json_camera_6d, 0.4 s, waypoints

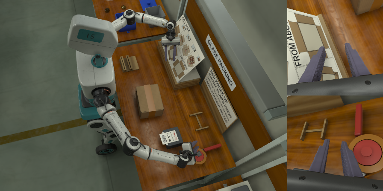R 340 322 1538, 49 -17 85, 25 97 5, 28. L 197 -273 1773, 3 83 55, -100 3 1, 47. Base. Camera 2454, 5 -47 -88
{"right": {"position": [0.340, 0.322, 1.538], "rotation": [0.835, -0.191, -0.516, 0.253, 0.966, 0.053], "gripper": 0.028}, "left": {"position": [0.197, -0.273, 1.773], "rotation": [0.008, 0.555, -0.832, -1.000, 0.027, 0.009], "gripper": 0.047}, "base": [0.000, 0.000, 0.000]}

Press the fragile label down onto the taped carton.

{"right": {"position": [0.233, 0.318, 1.529], "rotation": [0.950, 0.063, -0.305, 0.087, 0.887, 0.453], "gripper": 0.028}, "left": {"position": [0.197, -0.273, 1.773], "rotation": [0.008, 0.555, -0.832, -1.000, 0.028, 0.009], "gripper": 0.047}, "base": [0.000, 0.000, 0.000]}
